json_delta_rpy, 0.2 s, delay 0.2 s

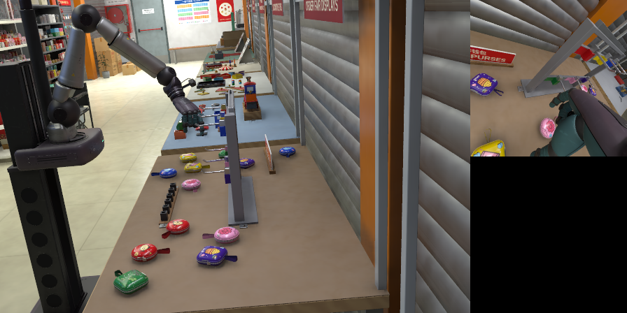R 527 26 186, -2 -1 -100, 69 -73 0, 58, tips 15 -3 125, 15 96 125, 6 43 74, -10 41 66, -22 39 60. Base. Camera 702 -1714 617, -1 95 -30, 100 -1 -9

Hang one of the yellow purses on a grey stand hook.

{"arm": {"position": {"x": -7.6, "y": 21.0, "z": -29.0}, "rotation": {"roll": -2.4, "pitch": 3.8, "yaw": -13.4}, "grip": 0.60}}
